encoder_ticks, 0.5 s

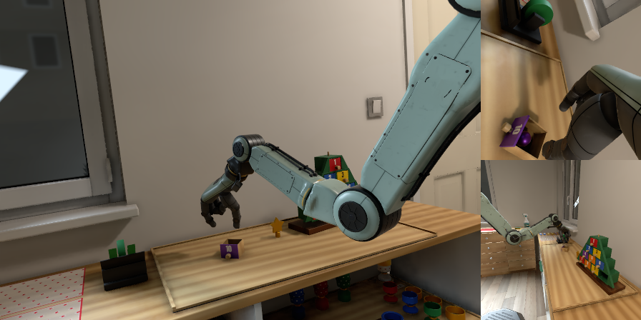R joints 41 27 91 2 -76 -33, 591 -439 108, -7 -33 -94, 97 -25 1, 37, tips 19 18 149, 20 95 150, 8 53 90, -13 48 80. Torso joints 618. Base. Camera 372 508 391, 16 -98 -10, -98 -15 -10
2515,2350,3083,2072,1185,1674,37,19,18,149,20,95,150,8,53,90,-13,48,80,618,0,0,2048

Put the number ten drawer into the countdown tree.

2416,2232,3157,1844,1337,1634,46,19,12,149,20,100,150,8,53,90,-13,48,80,618,0,0,2048
